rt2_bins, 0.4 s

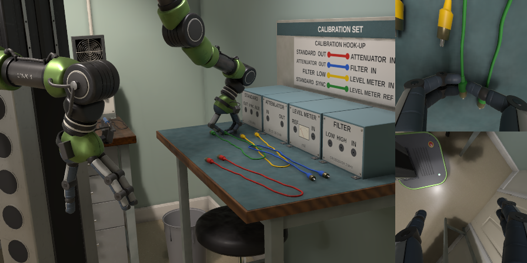R 216 -232 928, 22 -2 -97, 97 -9 23, 126, tips 0 -75 146, 12 74 147, -12 74 147. L 182 635 838, -4 4 -100, -70 -71 0, 6, tips 0 15 126, 12 -8 128, -12 -8 130. Base. Camera 707 -903 1257, -37 90 -24, 93 37 -5

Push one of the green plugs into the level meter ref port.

0 128 129 128 128 128 128 0 128 128 128 128 128 128 128 128 128 138 120 162 127 128 84 255 128 128 128 128 128 128 128 128 128 128 128 128
